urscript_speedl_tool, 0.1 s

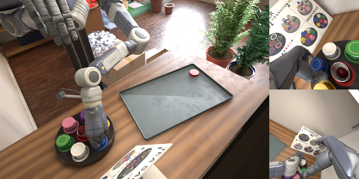R -174 156 361, 0 100 0, 49 0 -87, 96, tips 15 -12 123, 21 106 124, 4 106 125, -13 107 122, -28 104 102. L -184 556 281, -2 100 -2, -17 2 99, 28, tips 24 -17 124, 14 -76 125, 6 -45 62, -10 -43 56, -22 -42 51. Base. Camera 624, -5 73 69, 100 8 0

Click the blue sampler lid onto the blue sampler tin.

speedl(in_tool([0.001, -0.006, -0.003, 0.00, 0.00, 0.00]), a=5) # right
rq_move(0) # right
set_thumb([0.000, 0.000, 0.000]) # right
set_index([0.000, 0.000, 0.000]) # right
set_middle([0.000, 0.000, 0.000]) # right
set_ring([0.000, 0.000, 0.000]) # right
set_little([0.000, 0.000, 0.000]) # right
speedl(in_tool([0.001, 0.011, 0.019, 0.00, 0.00, 0.00]), a=5) # left
rq_move(217) # left
set_thumb([0.032, 0.190, 0.030]) # left
set_index([-0.029, -0.171, 0.030]) # left
set_middle([0.000, 0.000, 0.000]) # left
set_ring([0.000, 0.000, 0.000]) # left
set_little([0.000, 0.000, 0.000]) # left
set_base([0.000, 0.000, 0.00])
